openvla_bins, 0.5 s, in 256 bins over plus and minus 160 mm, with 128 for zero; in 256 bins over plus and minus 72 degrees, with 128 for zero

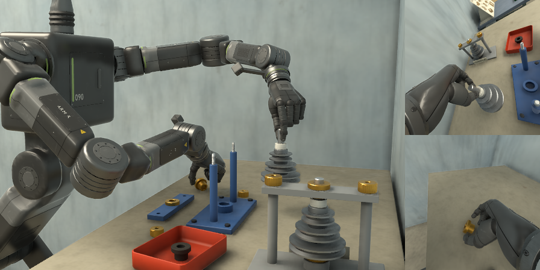R 1 132 1321, -24 76 61, 87 -10 48, 31, tips 15 15 124, 15 79 125, 6 44 74, -10 40 66, -22 39 59. L 192 1 1090, 2 100 6, -16 -6 99, 1, tips 17 -37 124, 16 -60 125, 7 -45 63, -10 -43 56, -22 -42 51. Base. Camera 1168, -1 -99 -15

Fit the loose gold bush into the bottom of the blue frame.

126 123 131 96 132 110 84 128 128 128 128 128 128 128 128 128 128 128 128 128 128 128 128 128 128 128 128 128 0 128 128 128 128 128 128 128 128 128 128 128 128 128 128 128 128 128 128
